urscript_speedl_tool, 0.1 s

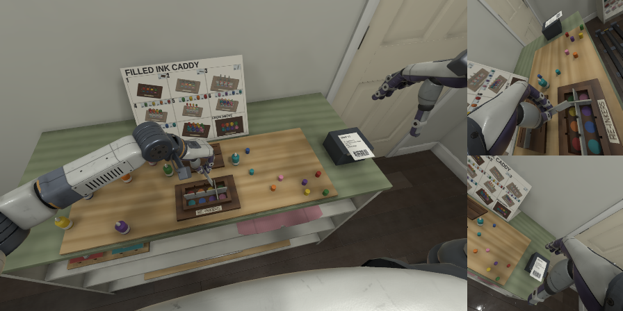R 349 302 348, 0 100 0, -22 0 98, 96, tips 15 -12 123, 21 106 124, 4 106 125, -13 107 122, -28 104 102. L -93 555 366, -1 100 1, -79 0 -62, 0, tips 15 -40 125, 24 -53 126, 6 -54 125, -10 -43 56, -22 -42 51. Base. Camera 1448, 0 80 60, 100 0 0

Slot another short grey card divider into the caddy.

speedl(in_tool([0.000, 0.000, 0.000, 0.00, 0.00, 0.00]), a=5) # right
rq_move(0) # right
set_thumb([0.000, 0.000, 0.000]) # right
set_index([0.000, 0.000, 0.000]) # right
set_middle([0.000, 0.000, 0.000]) # right
set_ring([0.000, 0.000, 0.000]) # right
set_little([0.000, 0.000, 0.000]) # right
speedl(in_tool([0.053, 0.030, -0.001, 0.04, 0.00, 0.65]), a=5) # left
rq_move(255) # left
set_thumb([0.000, 0.000, 0.000]) # left
set_index([0.000, 0.000, 0.000]) # left
set_middle([0.000, 0.000, 0.000]) # left
set_ring([0.000, 0.000, 0.000]) # left
set_little([0.000, 0.000, 0.000]) # left
set_base([0.000, 0.000, 0.00])
